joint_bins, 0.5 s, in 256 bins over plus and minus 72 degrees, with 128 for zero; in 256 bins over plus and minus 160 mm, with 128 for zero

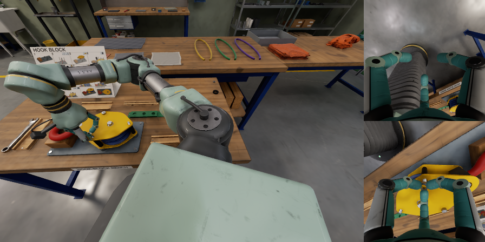R joints 83 44 -72 108 -138 130 -123, 474 -222 947, 0 0 -100, 76 -65 0, 12, tips 0 -15 132, 12 6 132, -12 6 132. L joints 130 68 -114 105 -115 123 -1, 415 410 1054, 0 -1 -100, 100 9 0, 57, tips 0 36 138, 32 -18 138, -32 -18 138. Torso joints 322. Base. Head -73 50. Camera 48 -73 1352, 18 -61 -77, -96 -29 0

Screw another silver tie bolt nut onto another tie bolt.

125 129 128 128 127 125 129 0 128 128 128 128 128 128 128 128 128 128 128 128 128 128 128 128 102 128 128 128 128 128 128 128 128 128 128 128 128 128 128 128
